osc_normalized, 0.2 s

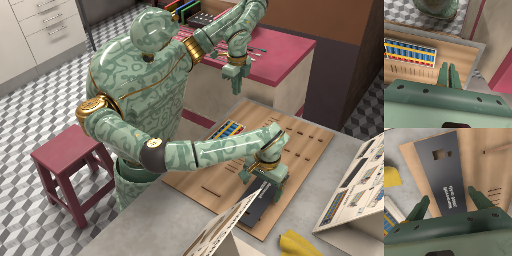R 647 -84 54, -6 0 -100, -100 1 6, 94. L 381 196 139, 1 -1 -100, 3 100 -1, 5. Base. Camera 916 -653 851, -51 55 -66, 78 62 -8

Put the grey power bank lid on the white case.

[0.000, 0.000, 0.000, 0.000, 0.000, 0.000, -0.71, -0.001, 0.004, 0.003, 0.000, 0.000, 0.000, 0.86, 0.000, 0.000, 0.000]
